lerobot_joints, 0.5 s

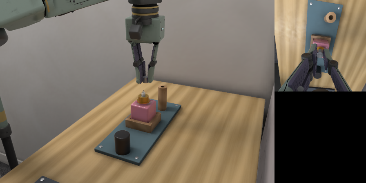R joints 7 117 -84 79 -65 100 144, 671 325 146, 1 0 -100, 93 36 1, 13. Torso joints 577. Camera 1062 -166 388, -59 69 -42, 76 65 -2
{"j1.pos": 7.4, "j2.pos": 116.7, "j3.pos": -83.8, "j4.pos": 78.6, "j5.pos": -65.0, "j6.pos": 100.3, "j7.pos": 143.7, "grip.pos": 11, "t1.pos": 577.4}

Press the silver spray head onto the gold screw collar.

{"j1.pos": 10.2, "j2.pos": 116.2, "j3.pos": -83.7, "j4.pos": 80.3, "j5.pos": -65.1, "j6.pos": 100.0, "j7.pos": 142.5, "grip.pos": 6, "t1.pos": 577.4}
